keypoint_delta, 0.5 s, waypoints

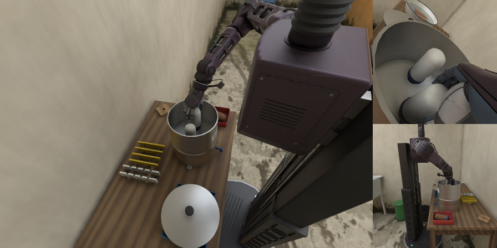R -3 586 539, 0 100 0, -63 0 -78, 57, tips 13 5 105, 18 74 106, 3 74 105, -11 73 103, -23 74 92. Base. Camera 810, -6 77 63, 100 8 0

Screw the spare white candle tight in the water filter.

R500500503430500508566499488t500501500i500500500m500500500r500500500l500502500 B500500500
